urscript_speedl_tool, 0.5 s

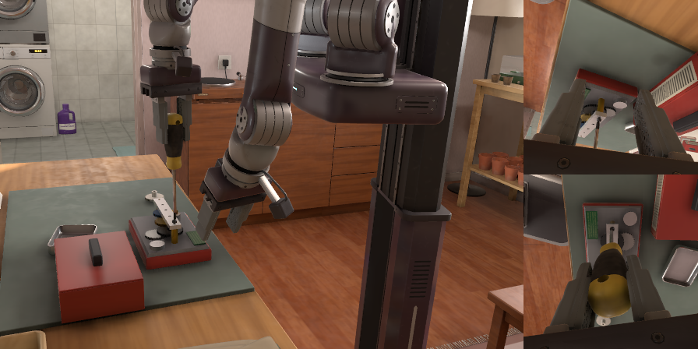R -149 240 934, 2 100 0, -83 2 -55, 32. L -56 360 813, -30 88 37, -80 -1 -60, 49. Base. Camera 1331, 1 31 95, 100 -4 0

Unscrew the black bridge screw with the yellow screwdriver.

speedl(in_tool([-0.001, 0.001, 0.008, 0.01, -0.03, -1.51]), a=5) # right
rq_move(255) # right
speedl(in_tool([0.000, 0.000, 0.000, 0.00, 0.00, 0.00]), a=5) # left
rq_move(121) # left
set_base([0.000, 0.000, 0.000])
